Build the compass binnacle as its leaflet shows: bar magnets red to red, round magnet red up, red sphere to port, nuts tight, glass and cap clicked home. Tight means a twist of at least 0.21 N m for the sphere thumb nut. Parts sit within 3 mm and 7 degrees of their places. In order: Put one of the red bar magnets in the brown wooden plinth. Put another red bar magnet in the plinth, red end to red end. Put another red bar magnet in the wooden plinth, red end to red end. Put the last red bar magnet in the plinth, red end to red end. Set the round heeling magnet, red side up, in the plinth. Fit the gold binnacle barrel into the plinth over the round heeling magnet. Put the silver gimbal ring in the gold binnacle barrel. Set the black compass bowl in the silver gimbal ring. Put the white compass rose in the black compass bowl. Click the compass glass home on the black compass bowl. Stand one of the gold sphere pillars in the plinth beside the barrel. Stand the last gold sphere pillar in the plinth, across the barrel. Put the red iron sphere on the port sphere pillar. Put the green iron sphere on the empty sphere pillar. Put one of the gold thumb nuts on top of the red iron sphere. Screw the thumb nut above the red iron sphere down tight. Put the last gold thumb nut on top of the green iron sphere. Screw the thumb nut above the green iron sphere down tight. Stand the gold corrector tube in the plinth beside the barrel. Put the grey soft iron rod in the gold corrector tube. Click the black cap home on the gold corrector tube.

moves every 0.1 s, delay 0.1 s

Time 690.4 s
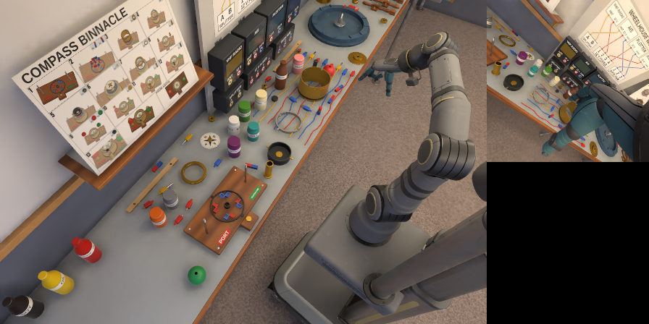C558 R602677437500600500424499565060t513489603i513588604m505536563e606638347

B555494528
B557494529
B554494527
B546494523
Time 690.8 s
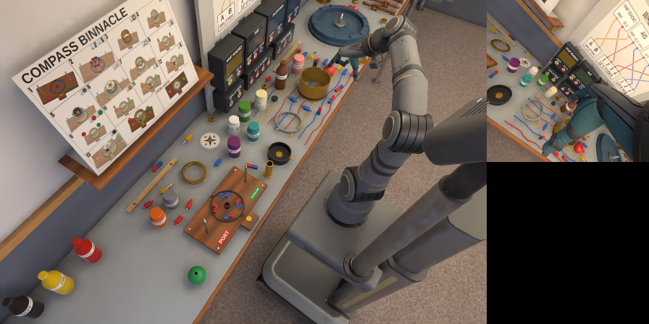C558 R578677453500600500419500559060t513489603i513588604m505536563e590638363

B534496517
B518498510
hold
hold
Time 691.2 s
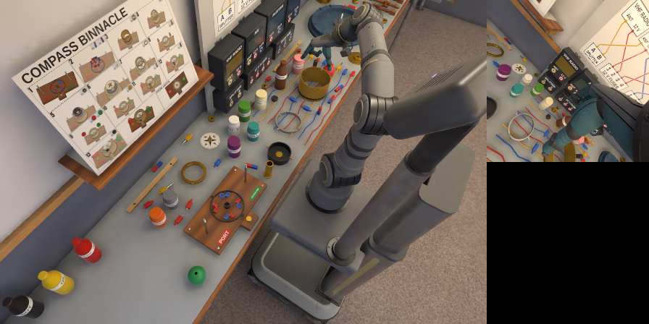C558 R561678462500600500416500555060t513489603i513588604m505536563e578638373

hold
hold
hold
hold
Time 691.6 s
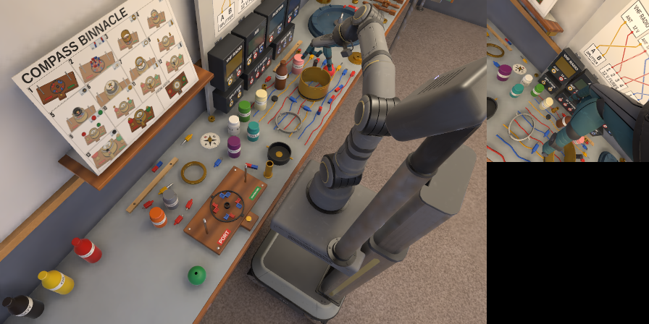C558 R562677462500600500416500555060t513489603i513588604m505536563e578638373

R490505506494496500500t500502501i500497501
R479512513488492501500t500508501i500492501
R466520521481487500500t500512501i500490501
R457527525477484500500i500496500
